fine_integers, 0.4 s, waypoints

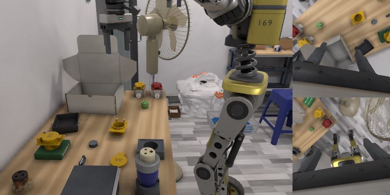R 340 -30 434, 0 0 -100, 0 -100 0, 110. L 390 372 289, 0 0 -100, 30 95 0, 74. Base. Camera -103 1046 449, 45 -80 -39, -87 -48 0
34008,-3032,43393,-31405,8,-5,11000,39014,37198,28870,4831,31027,-19,7400,0,0,0

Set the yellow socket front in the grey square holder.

34005,-3021,43395,-31411,7,-5,11000,36531,41875,18264,11441,29250,-53,7400,-9,-6,0
